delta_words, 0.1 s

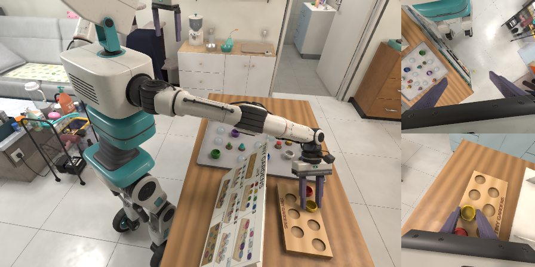R 410 736 481, 4 85 -53, -100 0 -7, 47. L -160 313 1140, 0 100 0, -77 0 64, 128. Base. Camera 781, 0 63 78, 100 0 0

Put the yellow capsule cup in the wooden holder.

R down 1 tipaway 0 open 17 L right 0 B500500500
